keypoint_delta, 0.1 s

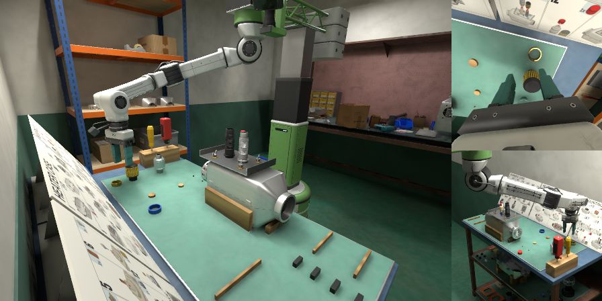R -390 298 783, 1 100 1, -91 0 41, 50. Base. Camera 407, 1 30 95, 100 -2 0

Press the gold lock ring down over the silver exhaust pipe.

R474541494504500517493499478 B500500500
